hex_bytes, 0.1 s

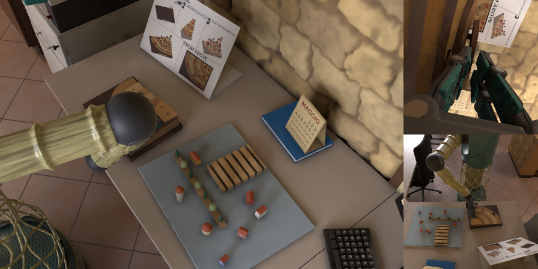R -172 1130 878, 69 9 71, 7 -100 6, 12. Base. Camera 1217, 0 81 59, 100 0 0

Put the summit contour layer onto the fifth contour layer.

80080C7FF800800800C83800800800
